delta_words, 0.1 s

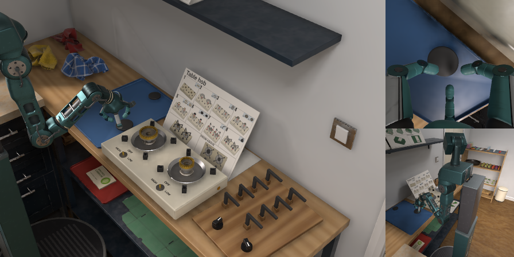R -322 1303 1651, 13 98 13, -68 18 -71, 48, tips 0 -32 137, 28 16 136, -28 16 136. Base. Camera 1343, 0 63 78, 100 0 0

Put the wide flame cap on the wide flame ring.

R down 5 tipaway 0 open 1t500500500i501500500m499500500 B500500500
